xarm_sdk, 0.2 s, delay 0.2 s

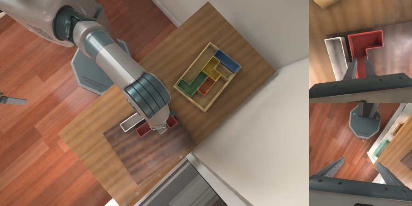R 442 -13 295, 0 0 -100, 0 100 0, 128. L 284 645 42, 0 0 -100, 52 85 0, 27. Base. Camera 282 621 1128, -8 -2 -100, -40 92 1
right.set_servo_cartesian([442.0, -12.9, 294.9, -179.9, -0.2, 180.0])
right.set_gripper_position(850)
left.set_servo_cartesian([284.5, 644.8, 42.2, 179.8, -0.1, 148.5])
left.set_gripper_position(180)
base.move(0.0, 0.0, 0.0)

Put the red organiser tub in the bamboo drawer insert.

right.set_servo_cartesian([441.9, -12.9, 294.9, -179.9, -0.1, 180.0])
left.set_servo_cartesian([284.2, 644.7, 79.5, 179.8, -0.1, 148.5])
left.set_gripper_position(200)
